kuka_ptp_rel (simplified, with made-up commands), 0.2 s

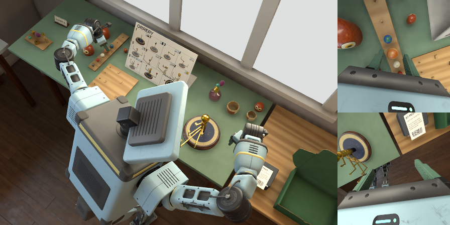R joints -3 133 31 106 127 -79 33, 447 -339 302, -1 0 -100, 0 -100 0, 110. L joints 90 85 -77 60 -77 70 -45, 420 722 79, 22 -7 -97, -29 -96 0, 53. Torso joints 436. Base. Camera -150 -503 1635, 32 35 -88, 76 -65 2

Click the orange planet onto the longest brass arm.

L: PTP_REL {A1 -0.35, A2 -0.02, A3 -0.14, A4 -0.08, A5 0.28, A6 -0.42, A7 -0.18}
